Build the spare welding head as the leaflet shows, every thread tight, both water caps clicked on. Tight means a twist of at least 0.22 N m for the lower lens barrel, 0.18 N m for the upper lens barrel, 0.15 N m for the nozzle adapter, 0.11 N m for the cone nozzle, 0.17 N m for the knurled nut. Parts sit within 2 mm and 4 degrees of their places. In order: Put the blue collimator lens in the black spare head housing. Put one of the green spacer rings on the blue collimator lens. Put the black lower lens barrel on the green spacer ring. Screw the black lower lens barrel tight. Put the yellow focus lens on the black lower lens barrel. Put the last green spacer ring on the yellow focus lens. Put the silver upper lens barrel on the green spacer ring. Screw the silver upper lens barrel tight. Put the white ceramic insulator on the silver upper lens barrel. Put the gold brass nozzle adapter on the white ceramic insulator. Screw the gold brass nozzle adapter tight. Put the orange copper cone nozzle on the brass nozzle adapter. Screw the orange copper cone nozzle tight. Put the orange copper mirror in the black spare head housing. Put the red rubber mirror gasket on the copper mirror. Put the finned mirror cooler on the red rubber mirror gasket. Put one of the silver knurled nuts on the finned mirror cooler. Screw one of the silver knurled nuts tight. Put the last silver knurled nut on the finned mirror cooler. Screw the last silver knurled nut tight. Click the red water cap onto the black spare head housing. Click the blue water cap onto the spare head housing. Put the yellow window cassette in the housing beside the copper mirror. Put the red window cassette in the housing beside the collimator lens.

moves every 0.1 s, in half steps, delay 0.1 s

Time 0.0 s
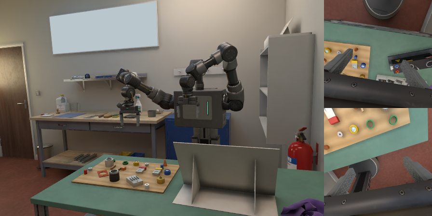C508 R442581638500600500408500540110e426500697 L535567616500600500592500460110e597470624

hold
R500496500 L500496500
R500486500e500486500 L500486500e500486500
R500472500e500472500 L500472500e500470500
R502456499e500458500 L500456500e500458500
R503446501e501452502 L501448502e504454502
R501442502e504448502 L501442502e505450504
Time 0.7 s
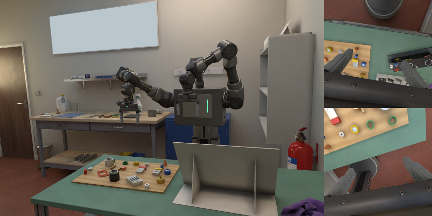C508 R441576638500600500408500540110e426496697 L535563616500600500592500460110e597465624

R501448502e501450502 L502448499e502452503
R500454500e500454500 L502452499e500454500
R499456498e499456498 L500456500e499454498
R499454498e499454498 L500454500e499454498
R500456500e500454500 L500456500e499454498
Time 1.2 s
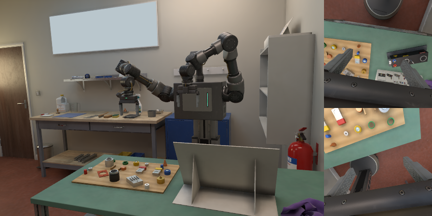C508 R442564638500600500408500540110e427484697 L535550616500600500592500460110e598454624

R501452502e500454500 L500454500e500454500
R501452502e500452500 L501452502e500454500
R502452499e500454500 L501454502e500452500
R500456500e500454500 L500456500e500454500
R500458500e500456500 L502458499e499456498
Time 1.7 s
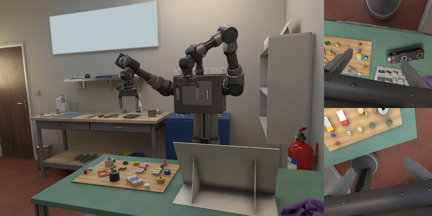C508 R442552638500600500408500540110e427472697 L535538616500600500592500460110e598442624

R500466500e497460499 L500464500e497458495
R500478500e496472498 L500478500e495470496
L500492500
R500498500
hold
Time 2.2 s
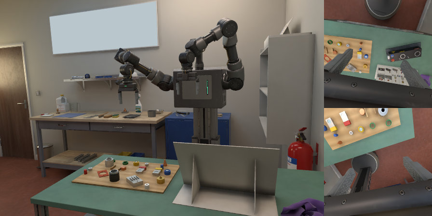C508 R442545638500600500408500540110e426464697 L535532616500600500592500460110e597434623

hold
hold
B500500499
B500500494
B500500486
B500500477
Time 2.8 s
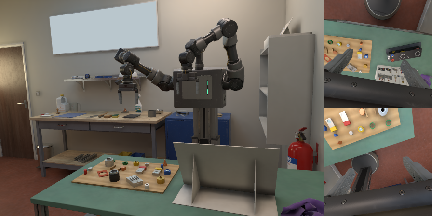C508 R441545639500600500408500540110e426464698 L535531616500600500592500460110e597434623

R498500504 B500500470
B500500463
B500500455
L498500501 B500500448
B500500443
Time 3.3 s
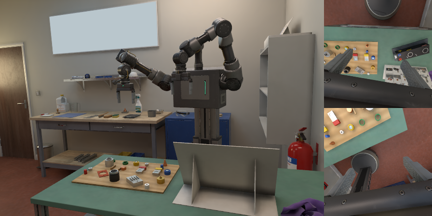C508 R434545654500600500414500551110e426464715 L525531621500600500586500449110e587434621

R499500503 B500500437
B500500431
L499498503 B500500428
R501498502 B500500422
B500500419
